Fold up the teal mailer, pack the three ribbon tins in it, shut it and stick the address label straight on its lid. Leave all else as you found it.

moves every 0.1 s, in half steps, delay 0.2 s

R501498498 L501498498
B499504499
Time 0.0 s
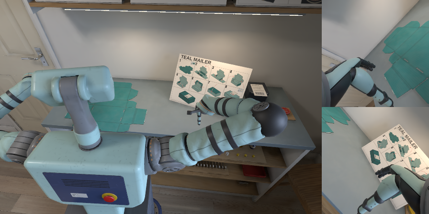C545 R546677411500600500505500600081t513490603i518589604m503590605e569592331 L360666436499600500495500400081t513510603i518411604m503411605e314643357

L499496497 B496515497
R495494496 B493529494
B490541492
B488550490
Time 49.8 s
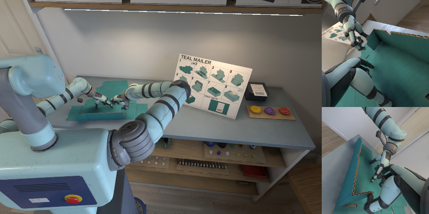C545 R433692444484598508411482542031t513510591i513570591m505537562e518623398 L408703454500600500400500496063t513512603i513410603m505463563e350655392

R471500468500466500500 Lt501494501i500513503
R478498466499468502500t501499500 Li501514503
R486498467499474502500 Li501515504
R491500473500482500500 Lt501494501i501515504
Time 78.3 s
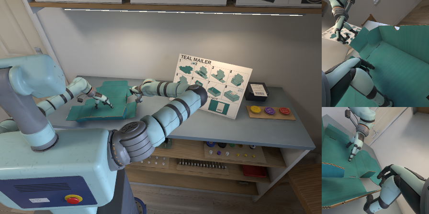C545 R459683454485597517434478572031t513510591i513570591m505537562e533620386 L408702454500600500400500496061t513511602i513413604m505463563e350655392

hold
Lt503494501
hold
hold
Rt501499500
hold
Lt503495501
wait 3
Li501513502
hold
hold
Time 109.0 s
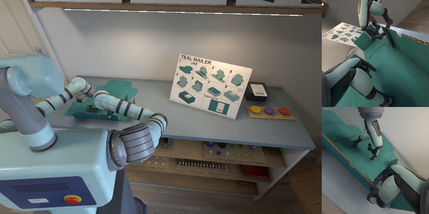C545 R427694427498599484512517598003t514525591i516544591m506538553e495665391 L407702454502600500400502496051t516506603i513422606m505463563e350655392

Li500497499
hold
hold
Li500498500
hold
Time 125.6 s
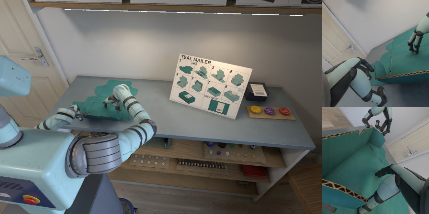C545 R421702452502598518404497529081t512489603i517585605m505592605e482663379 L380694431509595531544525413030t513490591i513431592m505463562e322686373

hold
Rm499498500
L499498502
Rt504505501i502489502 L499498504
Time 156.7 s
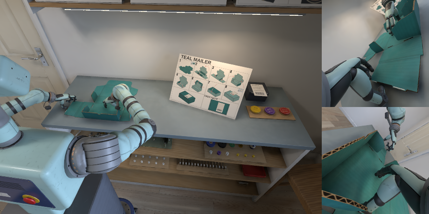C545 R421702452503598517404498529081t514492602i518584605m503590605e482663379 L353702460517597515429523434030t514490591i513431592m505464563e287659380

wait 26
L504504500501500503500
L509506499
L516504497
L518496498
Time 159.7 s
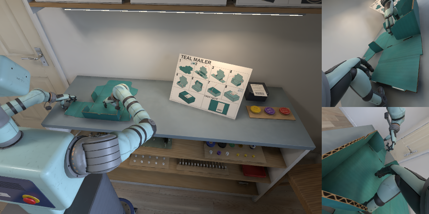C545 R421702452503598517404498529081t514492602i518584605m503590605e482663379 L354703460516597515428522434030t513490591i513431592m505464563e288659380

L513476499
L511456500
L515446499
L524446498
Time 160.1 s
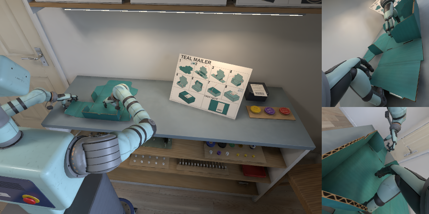C545 R421702452503598517404498529081t514492602i518584605m503590605e482663379 L356699460516597515428522434031t512490591i513431592m505464563e288658381

L531450497
L538454495
L544460495t502499499
L545468493
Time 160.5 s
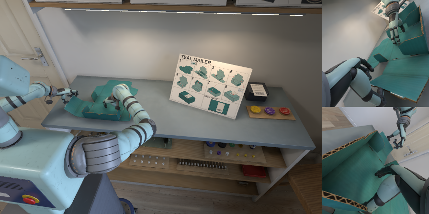C545 R421702452503598517404498529081t514492602i518584605m503590605e482663379 L362688459516597515428522434031t511491591i513431592m505464563e288654385

L531480497t502499499
Lt503499500
hold
hold
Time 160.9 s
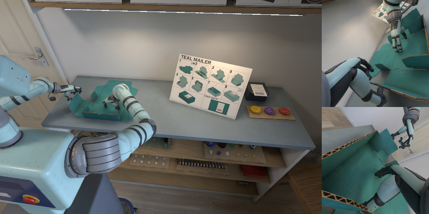C545 R421702452503598517404498529081t514492602i518584605m503590605e482663379 L368683458516597515428522434030t513490591i513431592m505464563e291653388

hold
Lt501501500
hold
Lt501501499
hold
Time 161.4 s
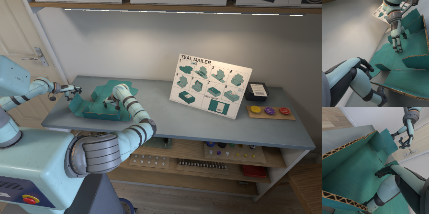C545 R421702452503598517404498529081t514492602i518584605m503590605e482663379 L368684458516597515428522434030t513490591i513431592m505464563e291653388

hold
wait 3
Lt500501500
hold
hold
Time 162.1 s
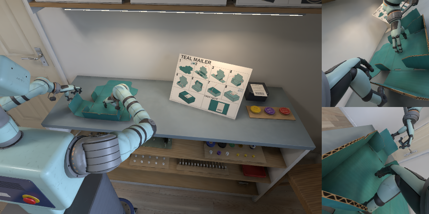C545 R421702452503598517404498529081t514492602i518584605m503590605e482663379 L368684458516597515428522434030t513490591i513431592m505464563e291653388

hold
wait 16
Lt501499500
Lt502499499
hold
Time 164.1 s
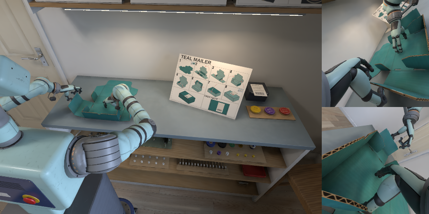C545 R421702452503598517404498529081t514492602i518584605m503590605e482663379 L368684458516597515428522434031t513490591i513431592m505464563e291653388

Lt501500499
hold
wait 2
L525488494500506500500
L547480489500510500500t500501500
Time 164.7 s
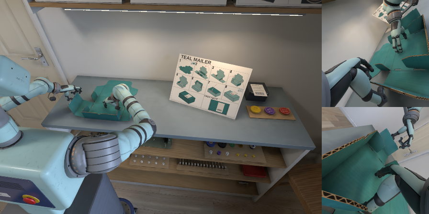C545 R421702452503598517404498529081t514492602i518584605m503590605e482663379 L368684458516597515428522434030t513489591i513431592m505464563e291653388

L553482490500512500500
L550486491500514500500
L546492491500516500500t501501500
L541498492498518499500
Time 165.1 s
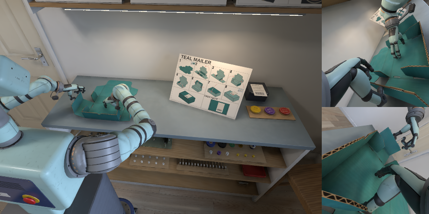C545 R421702452503598517404498529081t514492602i518584605m503590605e482663379 L377681456517597514423522440030t513490591i513431592m505464563e296653393

L528514493497518501500
L515528495496518505500
L503536497499520504500
L500540496499522502500
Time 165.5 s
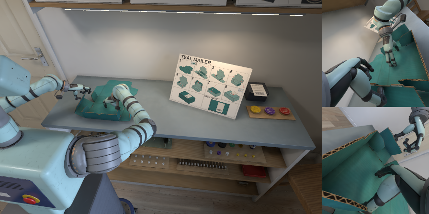C545 R421702452503598517404498529081t514492602i518584605m503590605e482663379 L384681455518598511417521449031t513490591i513431592m505464563e299653395

L505540493500522500500
L513540494500522500500
L519540494500522500500
L520536492500520500500
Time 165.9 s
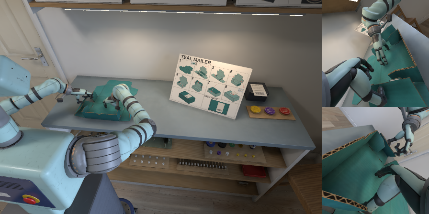C545 R421702452503598517404498529081t514492602i518584605m503590605e482663379 L385691453518598507408519465031t513491591i513431592m505464563e303657395

L515522495500512500500
hold
hold
hold
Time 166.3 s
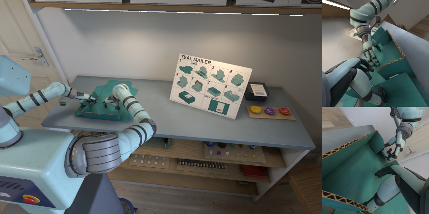C545 R421702452503598517404498529081t514492602i518584605m503590605e482663379 L388697452519598504405519476031t513491591i513431592m505464563e307659396

Lt500499500
hold
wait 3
L475464504499506502500t499500499
L453430506500512504500
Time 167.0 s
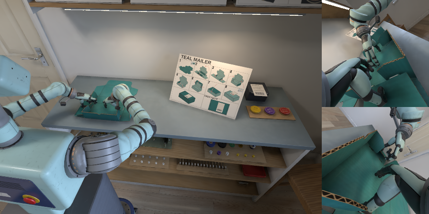C545 R421702452503598517404498529081t514492602i518584605m503590605e482663379 L388697452518598504405519476030t513490591i513431592m505464563e307659396

L455418507501516509500
L469422510501518513500
L495446526510518514500t500501500
R503516499500500496500 L518472543520518514500
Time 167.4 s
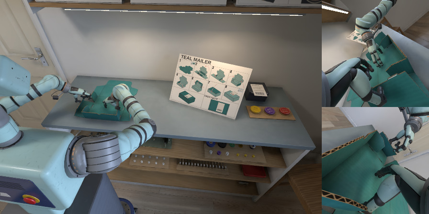C545 R421702452503598517404498529081t514492602i518584605m503590605e482663379 L380684453514599504402514485030t512489590i513431592m505464563e302648399

R494496504505500493500 L530490552527516512500
R484476509512500492500 L531500554531516509500
R471472515519500490500t499499501 L531502554531516509500
R466482517525500490500t497497501i499507499 L530498547531514509500
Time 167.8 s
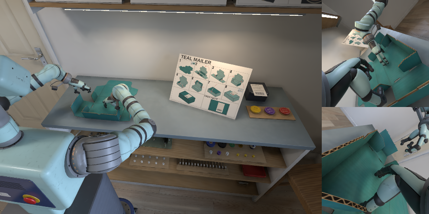C545 R420701453505598520404499529078t516494602i519578606m503590605e481662380 L383679463505598518400506500030t512490591i513431592m505464563e311646405

R478502509517500494500t497497501i498513498 L516496525519508505500
R492520499t498497500i498513497 L505496504508502501500
R499528497i499508498
R501526498
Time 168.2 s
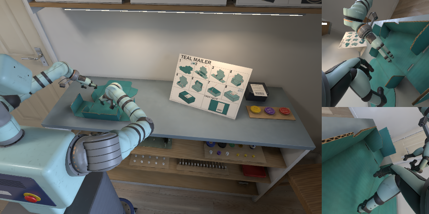C545 R415699457510594532404500529081t514491603i519581606m503590605e479663381 L387679473503594533400500509030t512490591i513431592m505464563e317645407

R501520498
hold
Ri503501500
hold
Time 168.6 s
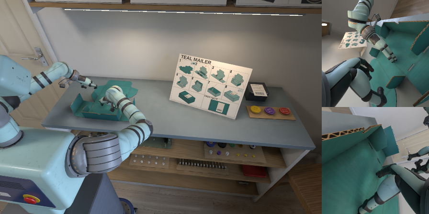C545 R415702456509594533404499529081t511490603i515589604m503590605e478665380 L388679472503594534400500508030t512490591i513431592m505464563e317645407

Rt502500500
Rt503500500i504502499
L499498502
Ri505502499 L497498503
hold
Ri506503499
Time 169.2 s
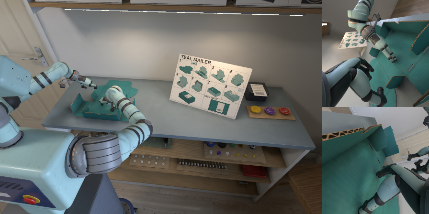C545 R414702456509594533404499529081t512489603i515588604m503590605e478665380 L387679472503594534400500508030t512490591i513431592m505464563e317645407

Rt503502500i506503499
Rt503502501i506503499
Ri507503499
Rt504502501i507503499
Rt504503500
Ri507504498
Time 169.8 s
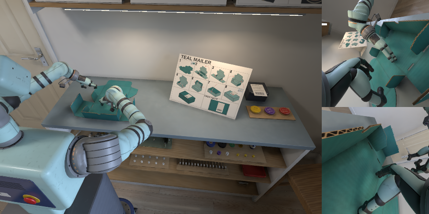C545 R415702457509594533404498529081t512489603i517588604m503590605e478665380 L387679472503594534400500508030t512490591i513431592m505464563e317645407

Lt501501502i500498503m500500502
Rt505504501 Lt502506509i501492510m499498516
Rt506504501 Lt501513512i503485512m498481534
Rt506505501 Lt501518511i504483509m498460540
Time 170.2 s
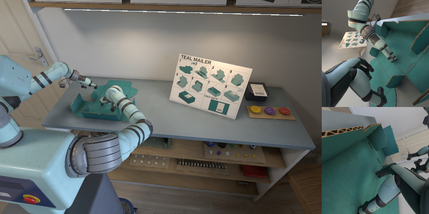C545 R415702457509594533404499530081t513489602i518589604m503590605e478664380 L387679472503594534400500508031t513491592i513430593m505464564e317645407

Rt505506502 Lt500515505i504491504m499449527
Ri506502499 Lt499508501i503497501m500465510
Rt504506501 Lt499503499i501499500m500479500
hold
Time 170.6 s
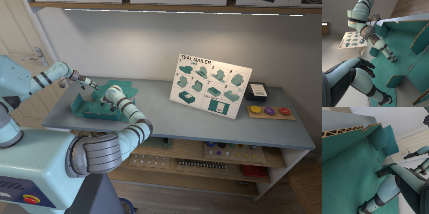C545 R415702457510594533405499530081t513489602i518589604m503590605e478664380 L387679472503594534400500508079t514509604i517412604m503423606e317645407

Rt504505501
hold
Rt504504500
hold
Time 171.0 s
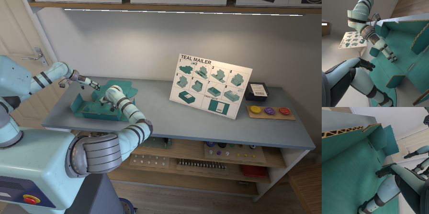C545 R415702457510594533405499530081t513489602i518590604m503590605e478664380 L387679472503594534400500508081t513510603i517411604m503411605e317645407

Ri506501499
Rt504505501i506501499
hold
Ri506502498
hold
Ri506502498
Ri506502498
Ri506503498
Rt503505501i506503498
Ri506503498
Ri506503498
Ri506503498
Ri506504498
hold
hold
Ri506504497
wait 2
Ri507504497
Ri507504497
Ri506504497
Ri506504497
Ri506505497
Ri506505497 L500512506503502499500t499490501i500505501m500506500
Ri506505497 L501538520504506500500t499484501i500510501m500512500
L499552525506508500500t500484501i500512501m500513500
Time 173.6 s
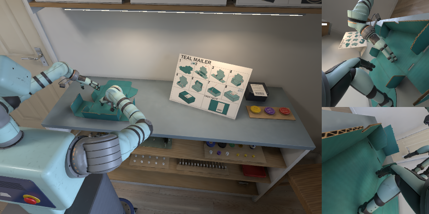C545 R415702457510594533405499530081t513490602i518591604m503590605e478664380 L387679473503594534400500509081t513510603i517411604m503411605e318646407

L499548515t500486500i500512500m500513500
L499542504t500487500i500511500m500512500
L498538499t500486500i500511500m500512500
L498528499t500486500i500512500m500512500
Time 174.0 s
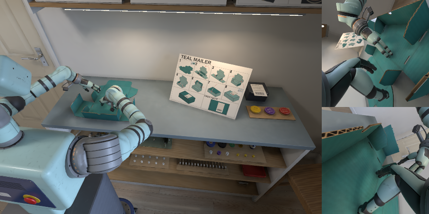C545 R415702457510594533405500530081t513490602i518591604m503590605e478664380 L388690476505593537401500513055t513492604i517425605m503426605e322650406

Ri506505497 L497514501i500512500m500512500
Ri506505497 Lt500498500i500511500m500510500
Ri506505497 Lt500498500i500506500m500505500
Li500502500m501500500
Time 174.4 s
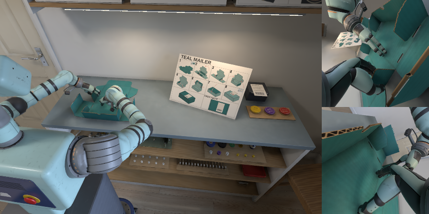C545 R415702457510594533405500530081t513490602i518591604m503590605e478664380 L388695476504593537401500513026t513478604i517439606m503440605e323652406

Lt501490497i500506498m500502499
Ri505505497 Lt500501500i500501500m501500500
Ri505505497 Lt501492498i500507498m500504499
Ri505505497 Lt500504502i500498501m500501501
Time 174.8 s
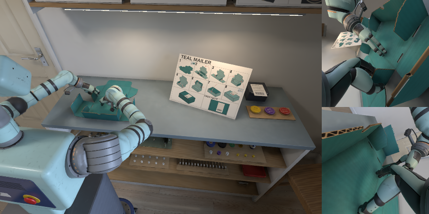C545 R415702457510594533405500530081t513490602i518591603m503590605e478664380 L388695476504593537401500513017t513474603i517445605m504443605e323652406

Ri505505497 Lt500495499i500504499m500502500
Ri505505497 Lt499504501i500497501m500499501
Ri505505497
Ri505505497
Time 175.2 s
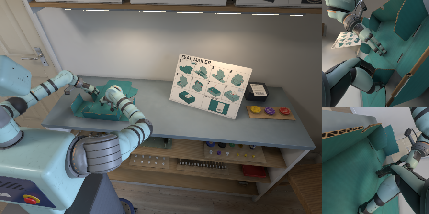C545 R415702457510594533405500530081t513490602i518591603m503590605e478664380 L388695476504593537401500513014t513473604i517448605m504445605e323652406

Ri505505497
Ri505505497
Ri505505497
Ri505505497
Ri505505497
Ri505505497
Ri505505497
Ri505505497
Ri505505497
Ri505505497 Lt500495500i500505500m500505500
Rt504504501i505505497
Ri505505497 Lm500506500
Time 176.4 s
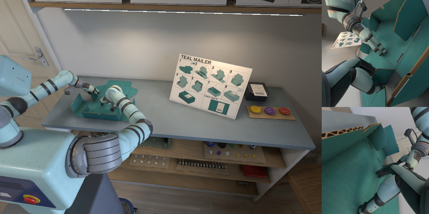C545 R415702457510594533405500530081t513490602i518591603m503590605e478664380 L388695476504593537401500513018t512476604i517446605m504445606e323652406

Ri505505497 Lt500496500i500505500m500506500
Ri505505497 Lt500496500i500505500m500506500
Ri505505497 Li500505500m500506500
Ri505505497 Lt500496500i500506500m500506499
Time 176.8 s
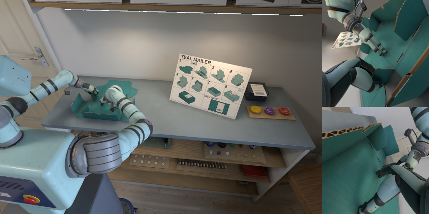C545 R415702457510594533405500530081t513490602i518591603m503590605e478664380 L388695476504593537401500513007t512471604i517451605m504452606e323652406

Ri505505497 Lt500496500
Lt501493497i500505497m500503498
Lt503476489i499515492m500507496
Lt506464477i498523485m501512492
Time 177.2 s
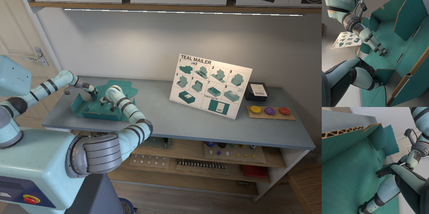C545 R415702457510594533405500530081t513490602i518591603m503590605e477664380 L388695476504593537401500513000t513469605i517456606m504456606e323652406

Lt506462473i498525483m501514491
Ri504505497 L498492495498500499500t506462474i498526484m502515491
Ri504505497 L497482486
Ri504505497 L494478476496500500500
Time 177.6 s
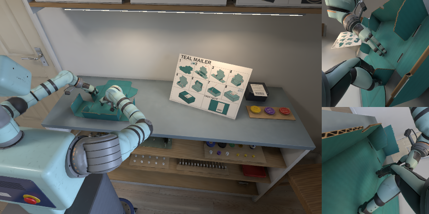C545 R415702457510594533405500530081t513490602i518591603m503590605e477664380 L388694476505593537401500513000t513466603i517457605m503457605e322652406

Ri504504497 L494478470494500500500
L495482466494500500500
R504518500i501503498 L499488463494500500500
Ri500502498 L499494461494500500500
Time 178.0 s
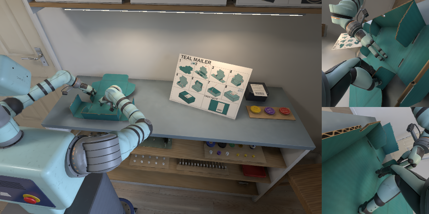C545 R414702456510594533404500529081t513491602i522593603m503590605e477664380 L386692470504594534401500513000t513466604i517457605m503458604e317652404

Ri499501499 L499500463493500502500i498526483m502513493
Ri498500499m499499501 L499506463491500501500
Ri497500499 L498514465
Ri497500499m497499502 L498518470493502502500
